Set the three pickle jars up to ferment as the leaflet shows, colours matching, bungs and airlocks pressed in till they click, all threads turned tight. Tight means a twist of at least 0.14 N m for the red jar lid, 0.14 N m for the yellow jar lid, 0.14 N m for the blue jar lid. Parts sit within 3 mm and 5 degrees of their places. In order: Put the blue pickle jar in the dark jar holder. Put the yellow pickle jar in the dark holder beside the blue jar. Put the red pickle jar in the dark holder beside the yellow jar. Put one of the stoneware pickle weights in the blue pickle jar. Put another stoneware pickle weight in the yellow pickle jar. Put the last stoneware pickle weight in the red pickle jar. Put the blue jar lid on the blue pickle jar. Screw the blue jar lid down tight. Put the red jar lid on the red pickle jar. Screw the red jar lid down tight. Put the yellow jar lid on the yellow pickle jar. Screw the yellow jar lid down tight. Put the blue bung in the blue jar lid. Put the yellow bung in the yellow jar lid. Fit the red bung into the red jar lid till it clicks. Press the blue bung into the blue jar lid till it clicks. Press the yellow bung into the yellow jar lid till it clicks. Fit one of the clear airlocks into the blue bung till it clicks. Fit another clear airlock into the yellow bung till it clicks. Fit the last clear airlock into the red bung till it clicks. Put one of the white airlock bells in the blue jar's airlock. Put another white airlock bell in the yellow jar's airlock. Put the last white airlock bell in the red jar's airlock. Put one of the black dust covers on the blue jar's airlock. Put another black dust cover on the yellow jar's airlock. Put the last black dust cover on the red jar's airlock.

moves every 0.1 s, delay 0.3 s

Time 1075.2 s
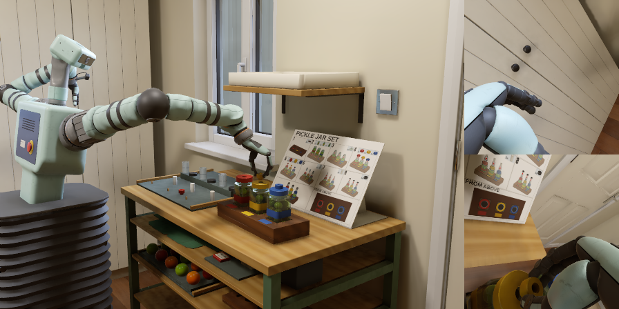C511 R520587616500600500594500465017t513523604i520553605m505553605e442528576 L317545792500600500526499403081t513510603i518411604m503410605e255532759

R499502500496500501500
R499503500
R499502500
R499501499
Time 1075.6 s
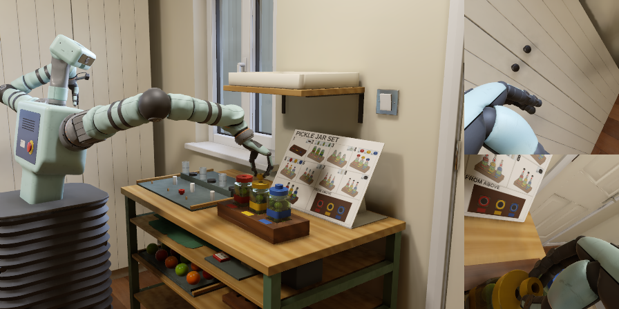C511 R521587616498600496594500465017t513523604i520553605m506553605e443528578 L317545792500600500526499403081t513510603i518411604m503410605e255532759

R499501499
hold
R499500500
hold
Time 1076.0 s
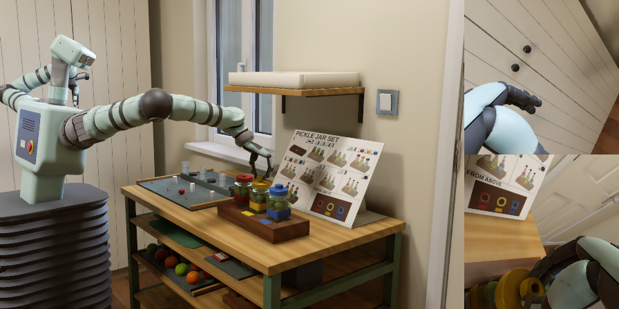C511 R520589616498600494594500465017t513523604i520553605m506553605e444528578 L317545792500600500526499403081t513510603i518411604m503410605e255532759

hold
R499498499
R499498499500502500500
R499496499500510500500
